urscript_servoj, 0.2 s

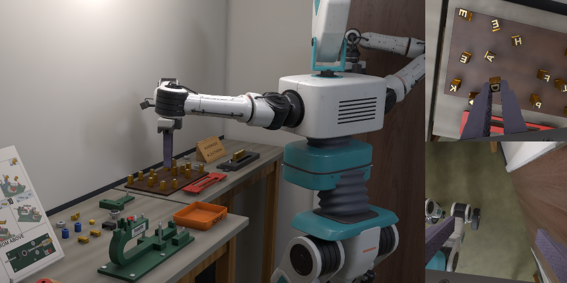R joints 10 115 20 125 -52 98 -139, 280 -340 241, 0 0 -100, 0 -100 0, 128. L joints 120 76 -118 111 -83 88 81, 398 390 81, 1 0 -100, 75 -67 1, 14. Torso joints 333. Base. Camera -1237 1365 632, 79 -56 -24, -57 -82 2
servoj([0.1695, 2.0040, 0.3497, 2.1885, -0.9117, 1.7107, -2.4338]) # right
rq_move(0) # right
servoj([2.0933, 1.3291, -2.0634, 1.9382, -1.4556, 1.5351, 1.4190]) # left
rq_move(227) # left
set_torso([0.333])
set_base([0.000, 0.000, 0.0000])

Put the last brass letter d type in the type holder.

servoj([0.1699, 2.0027, 0.3488, 2.1882, -0.9127, 1.7112, -2.4344]) # right
servoj([2.0687, 1.2382, -2.0327, 1.9455, -1.4181, 1.5225, 1.3237]) # left
rq_move(255) # left
set_base([0.000, 0.000, -0.0004])
